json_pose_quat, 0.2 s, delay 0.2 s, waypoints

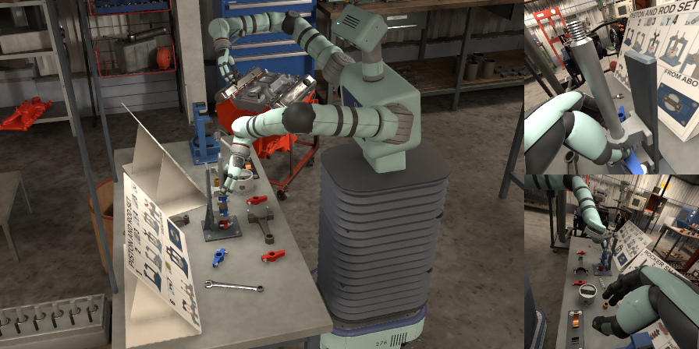R 454 -339 337, -39 27 -88, 57 82 0, 25, tips 13 20 105, 20 58 105, 6 58 106. L 582 122 158, 48 -1 -88, -1 -100 0, 25, tips 12 -18 105, 20 -55 105, 5 -56 106. Base. Camera 755 1500 1074, -18 -83 -53, -97 22 -2
{"right": {"position": [0.454, -0.339, 0.337], "rotation": [0.233, -0.290, -0.925, -0.073], "gripper": 0.025, "thumb": [0.013, 0.020, 0.105], "index": [0.020, 0.058, 0.105], "middle": [0.006, 0.058, 0.106]}, "left": {"position": [0.582, 0.122, 0.158], "rotation": [0.003, 0.969, -0.006, 0.247], "gripper": 0.025, "thumb": [0.012, -0.018, 0.105], "index": [0.020, -0.055, 0.105], "middle": [0.005, -0.056, 0.106]}, "base": [0.000, 0.000, 0.000]}

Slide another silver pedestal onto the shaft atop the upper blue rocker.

{"right": {"rotation": [0.230, -0.295, -0.924, -0.075], "gripper": 0.026, "index": [0.020, 0.059, 0.105]}, "left": {"position": [0.581, 0.123, 0.158], "rotation": [0.003, 0.968, -0.002, 0.253], "gripper": 0.036, "thumb": [0.012, -0.011, 0.105], "index": [0.020, -0.064, 0.105], "middle": [0.005, -0.064, 0.106]}, "base": [-0.001, 0.001, 0.000]}
